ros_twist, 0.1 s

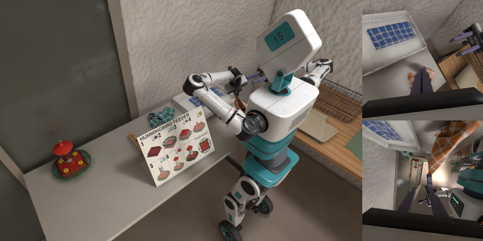R 385 -265 250, 12 99 0, -99 12 0, 45. L 372 -112 213, 19 -49 -85, -37 -84 40, 2. Base. Camera -314 923 1120, 56 -46 -69, -64 -77 0

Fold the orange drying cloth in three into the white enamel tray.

right_twist: {linear: {x: 0.000, y: 0.000, z: 0.000}, angular: {x: 0.00, y: 0.00, z: 0.00}}
right_gripper: {position: 0.045}
left_twist: {linear: {x: -0.004, y: 0.046, z: 0.117}, angular: {x: 0.10, y: -0.32, z: -0.45}}
left_gripper: {position: 0.000}
cmd_vel: {linear: {x: 0.000, y: 0.000}, angular: {z: 0.00}}
